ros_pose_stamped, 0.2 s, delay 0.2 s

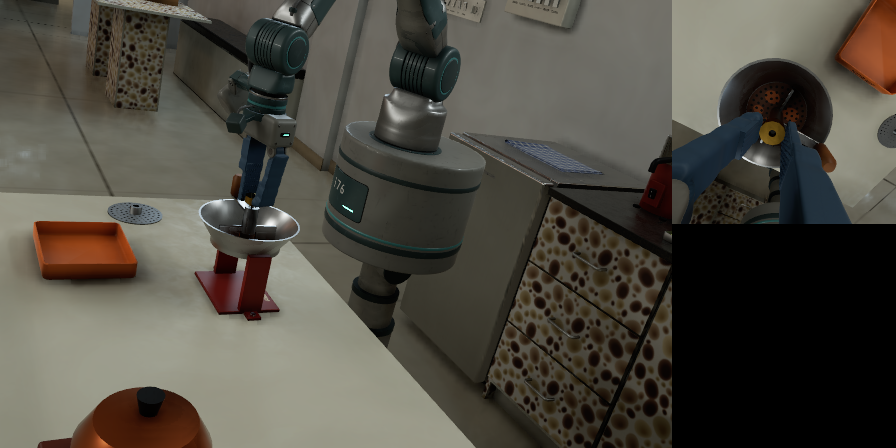R 531 250 182, 0 0 -100, 19 -98 0, 28. Camera 1035 1236 580, -54 -77 -35, -84 49 22
pose: {position: {x: 0.5307, y: 0.2505, z: 0.1817}, orientation: {x: 0.995, y: 0.098, z: -0.001, w: 0.000}}
gripper: {position: 0.0279}

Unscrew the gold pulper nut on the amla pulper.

pose: {position: {x: 0.5306, y: 0.2493, z: 0.1823}, orientation: {x: 0.995, y: 0.098, z: 0.000, w: -0.001}}
gripper: {position: 0.0379}
